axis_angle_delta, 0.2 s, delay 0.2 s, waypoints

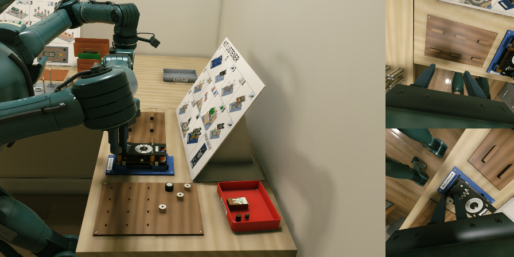R 342 39 65, 0 1 -100, 64 77 1, 21. L 347 284 131, 0 0 -100, -2 -100 0, 68. Base. Camera 409 -849 584, 12 88 -46, 99 -9 7

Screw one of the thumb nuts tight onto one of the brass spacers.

right position: 0.0 0.0 0.0; rotation: 0.00 0.00 1.00 55.6
left position: 0.1 -0.1 0.0; rotation: -0.06 -0.08 1.00 0.9
base: 0.0 0.0 0.0
